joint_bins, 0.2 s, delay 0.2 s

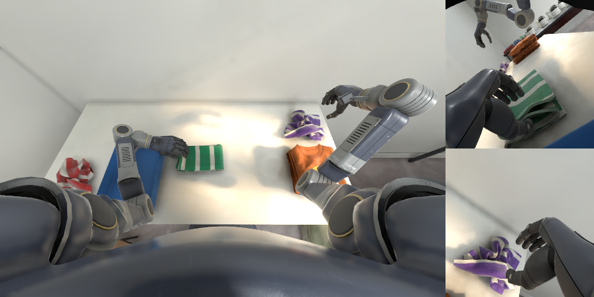R joints 35 35 3 103 24 -98 -25, 499 -404 233, 15 0 -99, 99 -1 15, 47, tips 15 16 124, 21 77 126, 4 77 125, -12 78 122, -27 80 109. L joints 43 20 -21 71 71 -115 -102, 385 192 49, -4 -49 -87, 7 87 -49, 42, tips 15 -18 125, 21 -75 125, 4 -75 125, -13 -76 122, -27 -78 109. Torso joints 624. Base. Head 0 62. Camera 98 -1 666, 47 0 -88, 0 -100 0

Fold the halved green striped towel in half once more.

128 128 128 128 128 128 128 123 128 128 128 128 128 128 128 128 128 128 128 128 128 128 128 135 130 124 133 127 127 132 111 128 128 128 128 128 128 128 128 128 128 128 128 128 128 128 127 128 128 128 128 128
